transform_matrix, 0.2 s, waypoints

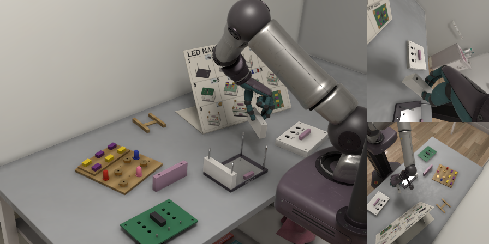R 459 -174 145, -21 13 -97, -51 -86 0, 15, tips 15 33 124, 23 63 125, 6 63 125, -10 42 56, -22 42 51. Base. Camera -356 961 891, 62 -61 -49, -69 -73 3
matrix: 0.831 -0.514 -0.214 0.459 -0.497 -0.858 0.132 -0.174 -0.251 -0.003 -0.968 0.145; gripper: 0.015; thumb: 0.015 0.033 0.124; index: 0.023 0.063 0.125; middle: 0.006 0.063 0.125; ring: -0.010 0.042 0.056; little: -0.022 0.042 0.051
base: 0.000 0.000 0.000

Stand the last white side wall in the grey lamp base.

matrix: 0.960 -0.103 -0.259 0.426 -0.099 -0.995 0.030 -0.122 -0.260 -0.003 -0.966 0.160; gripper: 0.000; thumb: 0.017 0.053 0.117; index: 0.022 0.052 0.122; middle: 0.006 0.053 0.121
